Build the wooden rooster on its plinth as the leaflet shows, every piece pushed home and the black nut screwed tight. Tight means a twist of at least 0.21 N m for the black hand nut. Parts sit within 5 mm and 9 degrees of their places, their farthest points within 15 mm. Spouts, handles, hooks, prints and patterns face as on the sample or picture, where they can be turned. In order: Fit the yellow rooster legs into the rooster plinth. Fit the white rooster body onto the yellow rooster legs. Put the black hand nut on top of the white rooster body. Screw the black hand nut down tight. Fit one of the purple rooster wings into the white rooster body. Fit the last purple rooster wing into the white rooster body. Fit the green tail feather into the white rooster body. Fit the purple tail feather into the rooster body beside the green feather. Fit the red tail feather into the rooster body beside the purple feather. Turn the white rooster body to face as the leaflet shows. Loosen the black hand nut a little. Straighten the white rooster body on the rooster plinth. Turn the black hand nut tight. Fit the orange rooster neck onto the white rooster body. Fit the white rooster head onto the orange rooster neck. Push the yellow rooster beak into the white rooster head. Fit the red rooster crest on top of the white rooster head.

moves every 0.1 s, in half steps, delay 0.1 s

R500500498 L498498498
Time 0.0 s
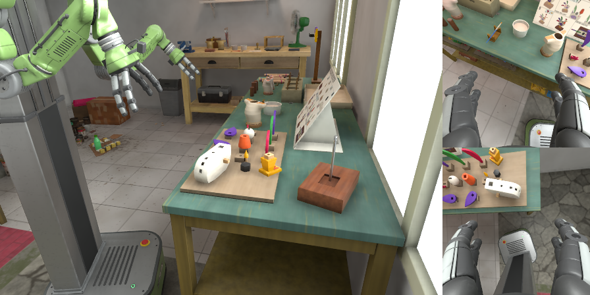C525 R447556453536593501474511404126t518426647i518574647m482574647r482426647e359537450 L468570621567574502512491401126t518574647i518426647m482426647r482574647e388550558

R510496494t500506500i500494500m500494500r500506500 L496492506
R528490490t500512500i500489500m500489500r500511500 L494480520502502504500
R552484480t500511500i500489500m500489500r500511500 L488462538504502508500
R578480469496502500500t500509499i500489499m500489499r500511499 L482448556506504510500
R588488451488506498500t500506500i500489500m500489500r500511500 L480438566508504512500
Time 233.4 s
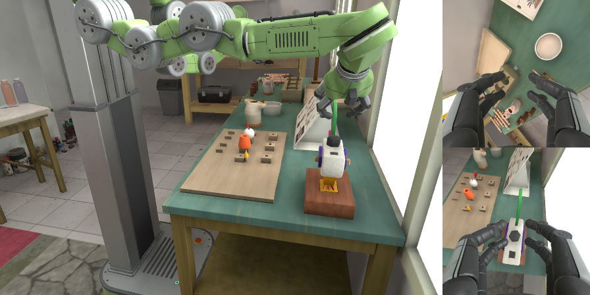C525 R574558424517571568598493483031t519477646i518523647m482523646r482477646e497510420 L558558637555582516421557477040t518528646i518472647m482472646r482528646e480551582

R502516520506508504500
R500508513
R497502503500502500500
hold
R496498499500500500500
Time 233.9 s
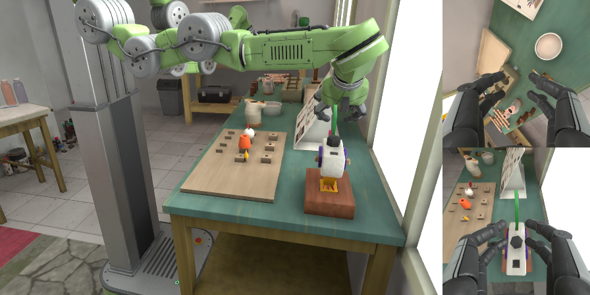C525 R575562427519569570597499475031t519477646i518523647m482523646r482477646e496514421 L558558637555582516421557477040t518528646i518472647m482472646r482528646e480551582

hold
hold
L497498497
hold
hold
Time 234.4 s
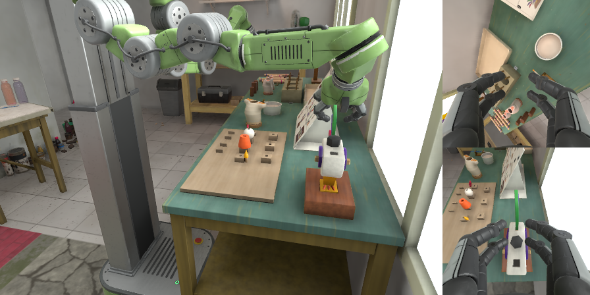C525 R575562427519569570597499475031t519477646i518523647m482523646r482477646e496514421 L558558637555582516421557477040t518528646i518472647m482472646r482528646e480551582

hold
R501508508e505522503 Le502498499
R504518518e507538508 Le502496499
R507532529
R510534537500500500500
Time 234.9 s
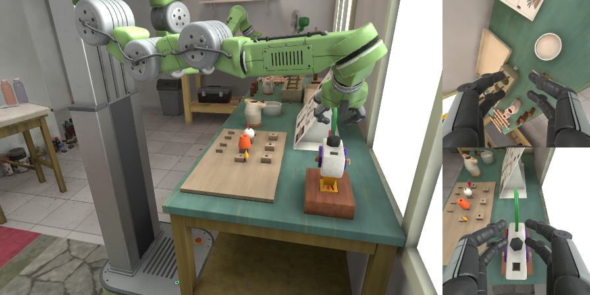C525 R576564429519569570597499475031t519477646i518523647m482523646r482477646e496518422 L558558637555582516421557477040t518528646i518472647m482472646r482528646e480551582

R507540542
R507538540t500502500i500497500m500498500r500502500
R505530534t500504500i500495500m500496500r500504500
R504522524i500495500m500496500r500504500
R502512512t500504500i500495500m500496500r500504500
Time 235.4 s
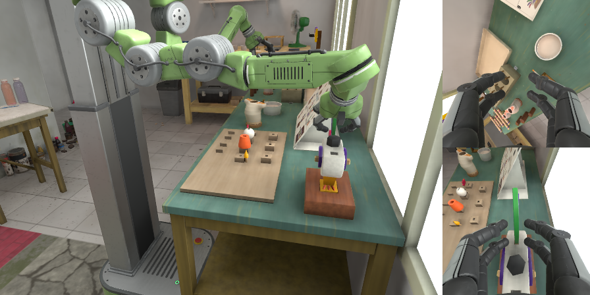C525 R579574439519569570597499475025t519479646i518520647m482521646r482479646e497526427 L558558637555582516421557477040t518528646i518472647m482472646r482528646e480551582

Rt500504500i500495500m500496500r500504500
R496498499t500504500i500495499m500496500r500504500
Rt500504500i500495499m500496500r500504500
R496498499t500504500i500495500m500496500r500504500
Rt500504500m500496500r500504500
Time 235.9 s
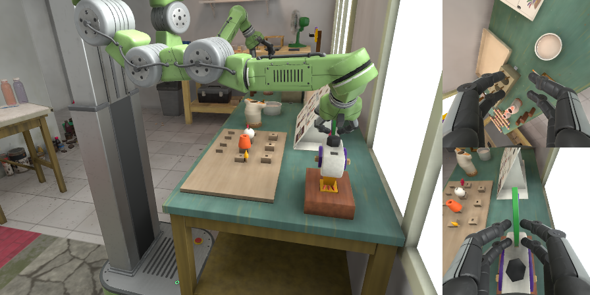C525 R579575440519569570597499475012t519485646i518514646m482515646r482485646e497527428 L558558637555582516421557477040t518528646i518472647m482472646r482528646e480551582

Rt500504500i500496500m500496500r500504500
Rt500504500i500495500m500496500r500504500
Rt500502500i500495500m500496500r500504500
Rt500499500i500500499m500496500r500505500
Rt500506498i500490496m500492497r500508497
Rt500520490i500472484m500474485r500527485
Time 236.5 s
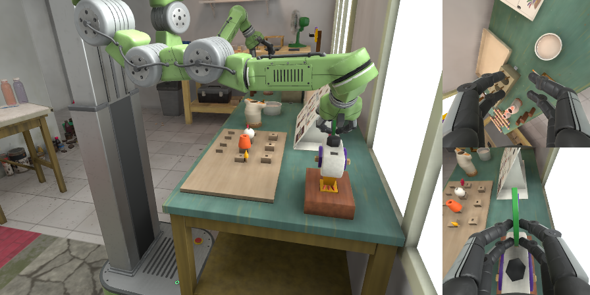C525 R579575440519569570597499475006t519488647i518510647m482510647r482489647e497527428 L558558637555582516421557477040t518528646i518472647m482472646r482528646e480551582

Rt500531481i500457469m500460470r500541470
R496498499499502498500t500533477i500454463m500456464r500544464
R496498499499506496500m500457465e487522504
R496498499501508496500m500457466e483534506 Le503500501
R496500499501508496500r500543466
